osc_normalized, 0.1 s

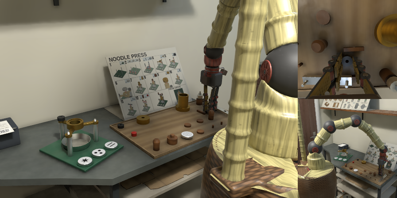R 647 -236 831, 0 0 -100, 98 21 0, 25. Base. Camera -429 566 1372, 85 -39 -35, -41 -91 1

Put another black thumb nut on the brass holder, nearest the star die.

[-0.014, 0.045, 0.062, 0.000, 0.000, 0.042, 1.00, 0.000, 0.000, 0.000]
